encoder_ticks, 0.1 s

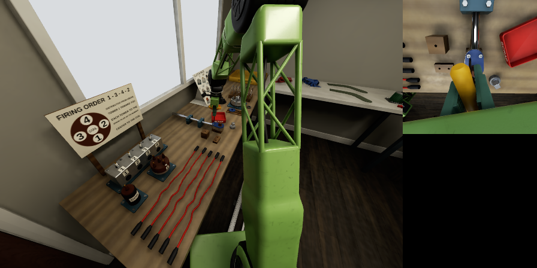R joints -4 27 105 0 48 -70, 785 46 130, 0 0 -100, 96 -28 0, 17. Torso joints 534. Base. Head -4 40. Camera 25 189 605, 77 -6 -64, -7 -100 0
2006,2357,3244,2047,2593,1253,17,534,0,0,2048,2001,2500

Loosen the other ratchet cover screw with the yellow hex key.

2009,2360,3238,2048,2597,1464,0,534,0,0,2048,2001,2500
